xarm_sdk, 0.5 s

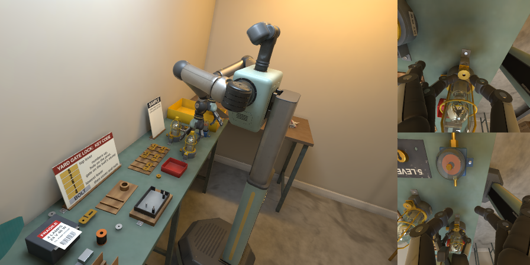R 366 -237 145, -5 17 -98, -96 -27 1, 41, tips 0 -30 145, 23 103 129, 0 29 146, -23 103 129. L 360 -50 78, -5 17 -98, -96 -26 0, 22, tips 0 21 144, 23 -79 145, 0 -19 146, -23 -79 145. Base. Camera -190 1159 824, 35 -82 -46, -87 -47 16
right.set_servo_cartesian([366.0, -237.0, 144.6, 179.5, 10.0, -74.5])
right.set_gripper_position(279)
right.move_thumb(0.0, -30.5, 144.7)
right.move_index(23.0, 102.9, 128.7)
right.move_middle(0.0, 28.7, 146.4)
right.move_ring(-23.0, 102.7, 129.1)
left.set_servo_cartesian([360.1, -50.0, 78.4, -180.0, 10.0, -74.7])
left.set_gripper_position(146)
left.move_thumb(0.0, 20.7, 144.4)
left.move_index(23.0, -78.7, 144.9)
left.move_middle(0.0, -18.7, 145.8)
left.move_ring(-23.0, -79.3, 144.9)
base.move(0.0, 0.0, 0.0)

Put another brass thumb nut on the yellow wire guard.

right.set_servo_cartesian([366.2, -236.8, 144.5, 179.5, 10.0, -74.5])
right.set_gripper_position(282)
right.move_thumb(0.0, -31.5, 144.5)
right.move_index(23.0, 102.4, 129.0)
right.move_middle(0.0, 28.9, 146.4)
right.move_ring(-23.0, 102.6, 129.2)
left.set_servo_cartesian([359.9, -50.6, 158.4, -180.0, 10.0, -74.7])
left.set_gripper_position(260)
left.move_thumb(0.0, 29.0, 144.4)
left.move_index(23.0, -100.6, 130.9)
left.move_middle(0.0, -27.1, 146.0)
left.move_ring(-23.0, -100.3, 131.0)
base.move(-0.1, 0.1, 0.0)
